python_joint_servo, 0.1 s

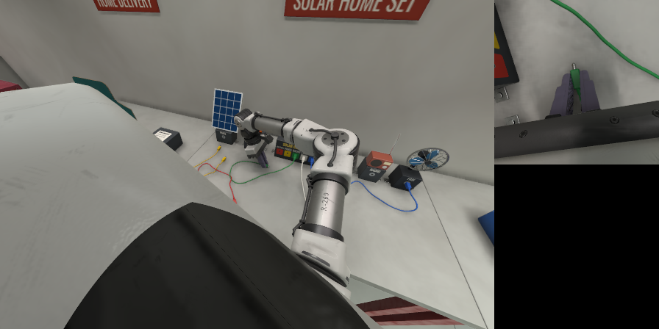R joints -12 101 -107 78 95 -101 160, 667 360 16, 13 -43 -89, -96 -29 0, 11. Torso joints 603. Base. Camera 229 56 547, 51 48 -71, 69 -73 0
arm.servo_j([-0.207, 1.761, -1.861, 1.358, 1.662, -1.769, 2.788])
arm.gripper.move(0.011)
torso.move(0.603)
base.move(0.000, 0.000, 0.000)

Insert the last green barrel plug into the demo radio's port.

arm.servo_j([-0.170, 1.799, -1.839, 1.396, 1.676, -1.784, 2.762])
arm.gripper.move(0.000)
